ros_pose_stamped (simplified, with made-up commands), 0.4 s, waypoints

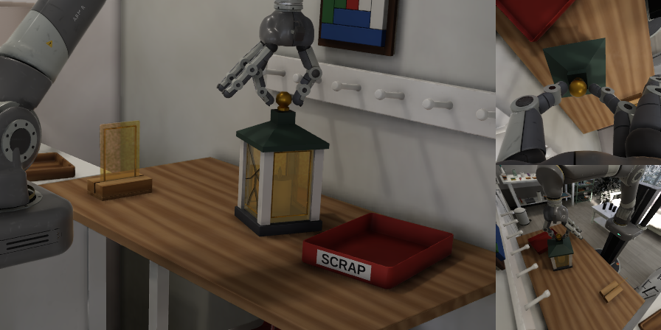R 700 1 283, 0 0 -100, -85 53 0, 39, tips 0 -32 176, 30 122 159, 0 30 178, -30 125 157. Camera -472 -1190 561, 65 72 -25, 75 -66 4
pose: {position: {x: 0.6998, y: 0.0013, z: 0.2831}, orientation: {x: -0.485, y: 0.874, z: 0.000, w: 0.001}}
gripper: {position: 0.0386}
thumb: {thumb_x: 0.0000, thumb_y: -0.0320, thumb_z: 0.1761}
index: {index_x: 0.0303, index_y: 0.1222, index_z: 0.1593}
middle: {middle_x: 0.0000, middle_y: 0.0299, middle_z: 0.1781}
ring: {ring_x: -0.0303, ring_y: 0.1248, ring_z: 0.1568}

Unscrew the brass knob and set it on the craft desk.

pose: {position: {x: 0.6987, y: 0.0003, z: 0.2819}, orientation: {x: -0.489, y: 0.872, z: -0.001, w: 0.001}}
gripper: {position: 0.0382}
thumb: {thumb_x: 0.0000, thumb_y: -0.0321, thumb_z: 0.1760}
index: {index_x: 0.0303, index_y: 0.1257, index_z: 0.1559}
middle: {middle_x: 0.0000, middle_y: 0.0292, middle_z: 0.1780}
ring: {ring_x: -0.0303, ring_y: 0.1248, ring_z: 0.1567}
